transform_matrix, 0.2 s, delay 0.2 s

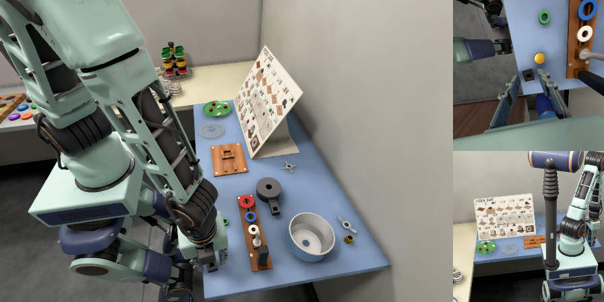R 276 -212 844, 0 0 -100, 99 12 0, 46. Base. Camera 320 -415 1435, 6 71 -70, 99 -14 -5
matrix: -0.115 0.993 0.002 0.276 0.993 0.115 -0.004 -0.212 -0.004 0.001 -1.000 0.844; gripper: 0.046
base: 0.000 0.000 0.000

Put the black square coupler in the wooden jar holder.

matrix: -0.115 0.993 0.003 0.276 0.993 0.115 -0.006 -0.213 -0.006 0.002 -1.000 0.833
